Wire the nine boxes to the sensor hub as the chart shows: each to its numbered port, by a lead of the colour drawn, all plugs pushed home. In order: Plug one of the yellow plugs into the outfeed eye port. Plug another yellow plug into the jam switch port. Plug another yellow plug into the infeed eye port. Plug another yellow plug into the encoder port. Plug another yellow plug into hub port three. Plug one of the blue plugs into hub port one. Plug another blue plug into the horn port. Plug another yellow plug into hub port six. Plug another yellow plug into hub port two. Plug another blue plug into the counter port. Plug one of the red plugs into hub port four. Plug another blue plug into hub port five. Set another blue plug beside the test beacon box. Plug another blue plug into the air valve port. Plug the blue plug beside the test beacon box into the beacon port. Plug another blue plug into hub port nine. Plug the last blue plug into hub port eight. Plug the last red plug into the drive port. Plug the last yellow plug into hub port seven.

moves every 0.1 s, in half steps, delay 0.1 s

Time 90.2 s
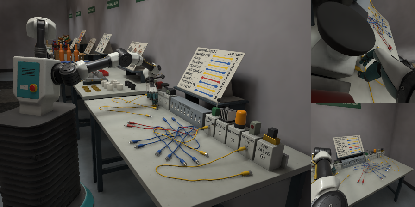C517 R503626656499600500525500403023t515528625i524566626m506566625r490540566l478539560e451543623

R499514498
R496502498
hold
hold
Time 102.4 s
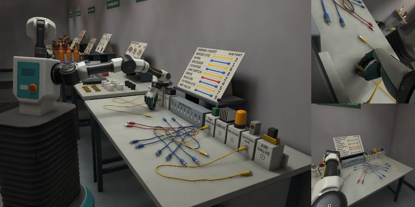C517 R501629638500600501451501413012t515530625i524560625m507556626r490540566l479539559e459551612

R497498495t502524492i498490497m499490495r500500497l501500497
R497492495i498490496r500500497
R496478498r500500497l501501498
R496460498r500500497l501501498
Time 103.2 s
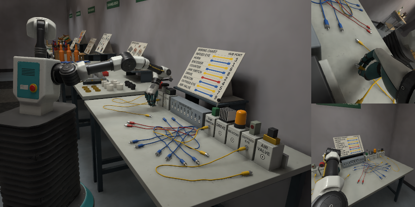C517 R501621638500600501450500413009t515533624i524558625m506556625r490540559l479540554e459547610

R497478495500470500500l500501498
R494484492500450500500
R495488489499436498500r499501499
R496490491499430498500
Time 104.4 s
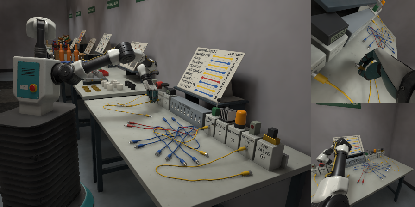C517 R500614634499600500553501415009t515533624i524558625m506556625r490543556l478542551e459532588

R498496497500498500500
R498496497
hold
hold
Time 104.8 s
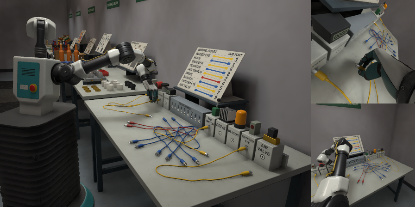C517 R500614634500600500559500419009t515533624i524558625m506556625r490543556l478542551e459533587

B499500499
B496496489
B489490472
B482485456
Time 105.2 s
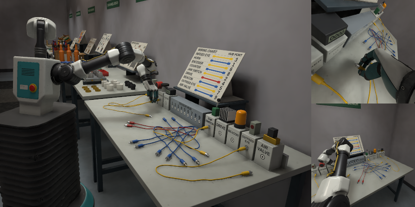C517 R502614630500600499557499418009t515533624i524558625m506556625r490543556l478542551e460533585

B479484451
B481485455
B487489468
hold
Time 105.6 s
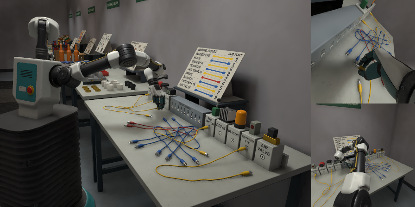C517 R512614595499600501545501411009t515533624i524558625m506556625r490543556l478542551e464533558

hold
Rm500489494
hold
hold
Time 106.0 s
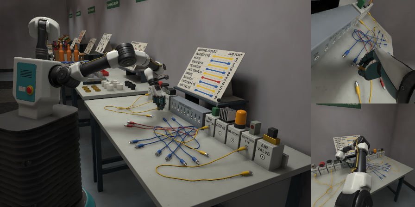C517 R512614595500600499544500410009t515533624i524558625m507556625r490543556l478542551e464532555

hold
hold
hold
hold
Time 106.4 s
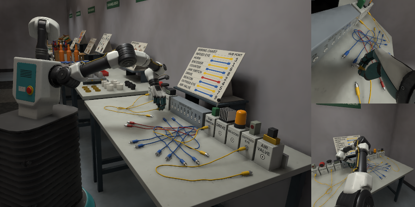C517 R512614594499600500544500410009t515533625i524558625m507556625r490543556l478542551e464533555

hold
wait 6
R507496503500498500500
R521496510500496500500
R543496519500494500500
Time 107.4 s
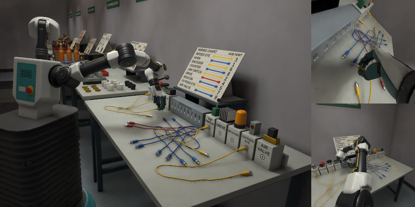C517 R513614594499600500544500410009t515533625i524558625m507556625r490543556l478542551e464533555

R561496528500490500500
R573496532500488500500
R571496531500488500500
R553504524500490500500
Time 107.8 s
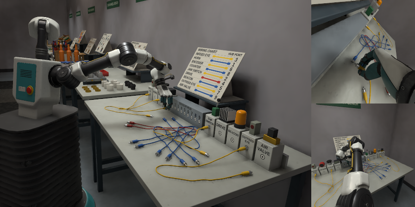C517 R525615600499600499550500413009t515533625i524558625m507556625r490543556l478542551e464532567

R533514516
R513522505502496499500
R503520500
R498512497
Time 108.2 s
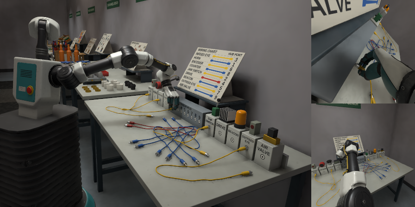C517 R533617604498600499554500416009t516533625i524558625m507556625r490543556l478542551e465537576

hold
hold
hold
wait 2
R503496500498502501500
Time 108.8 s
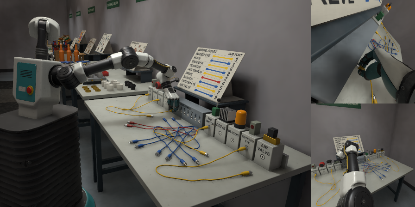C517 R533620604498600499554500416009t516533625i524558625m507556625r490543556l478542551e465538576

R508496504497502502500
R509496506497502502500
R506496505
R505494504
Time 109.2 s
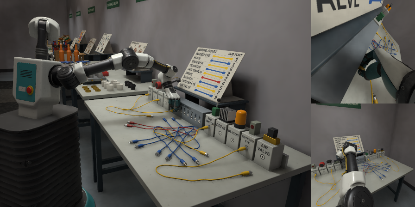C517 R535620604497600498553500415009t516533625i524558625m507556625r490543556l478542551e465540580

R506494501
hold
Ri498492497
hold
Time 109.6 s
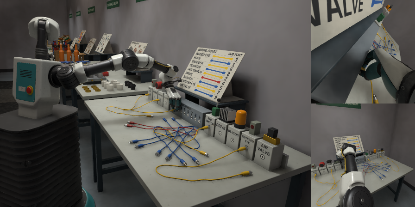C517 R536620605497600498553500415009t515532625i524557625m507556625r490543556l478542551e465542581

hold
R503496500t504526489i499490496m498487493
R504496502t505527489
R507496503
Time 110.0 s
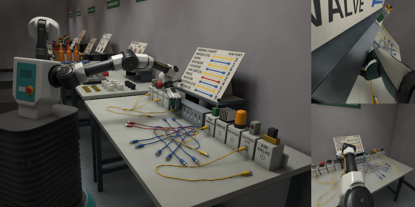C517 R536620605497600498553500415009t514533624i523557625m507556625r490543556l478542551e465542582

R508496504
R509496506t506528489
R512494506
R512494506
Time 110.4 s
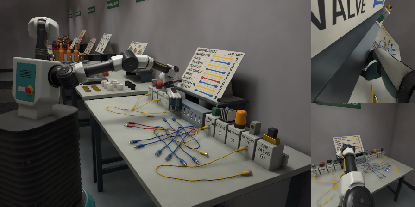C517 R537620605496600497553500415009t513533624i524557624m506556625r490543556l478542551e465543583

R513494508t505528489i498489496m500488494
hold
hold
hold
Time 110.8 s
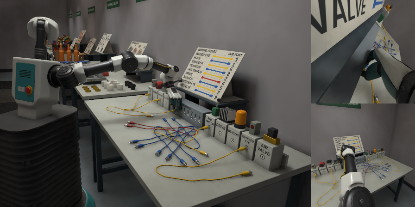C517 R537620605497600498552499414008t513533624i523557625m507556625r490543556l478542551e465544584

hold
R505494504502496499500
R501494502503496498500
R497494500502496496500
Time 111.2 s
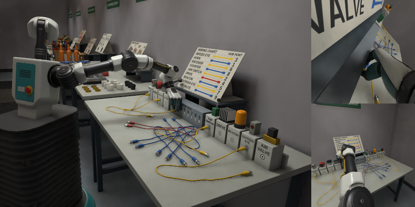C517 R537620605498600498552499415008t513533624i523556625m507556625r490543556l478542551e465544583

R494494499504498495500
R493494500
hold
hold
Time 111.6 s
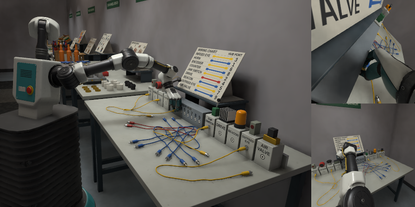C517 R537620605501600501553500415009t514533625i524557625m507556625r490543556l478542551e465540580

hold
Rt501515495i499494498m499494497
Rt499500500i500499500m500499500
Rt500498500i500502500m500502500
Rt500496500i500504500m500504500
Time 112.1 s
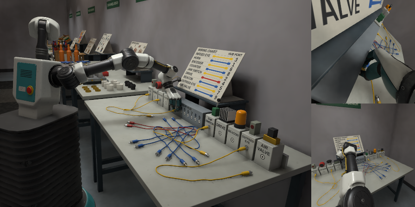C517 R537620605501600500553500415010t514532625i524558625m507557625r490543556l478542551e465540580

R496496501t500494500i500507500m500509500r500499502l500499501
Rt500496500i500507500r500496504l501498505
Rt501499500m499505500r500499505l500499503
Ri500503500r500499503l501499505
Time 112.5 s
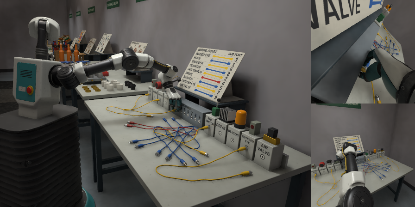C517 R537620606501600501553500415024t514526625i524565625m507565625r490541559l478540554e465540580

Rt501502500r500501504l501499504
hold
R497486500r500501503l500500502
R497470500i500499500r500500502l500500501
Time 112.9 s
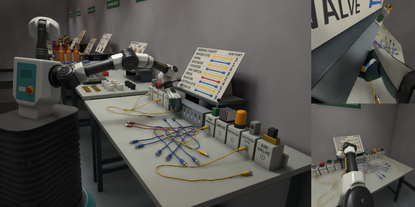C517 R537620606501600501553500415024t515528625i524567625m506566625r490541563l479539558e465540580

R475456488500502500500
R436452471500508500500r500499501
R406462456498512501500r500499501
R395478451498514501500
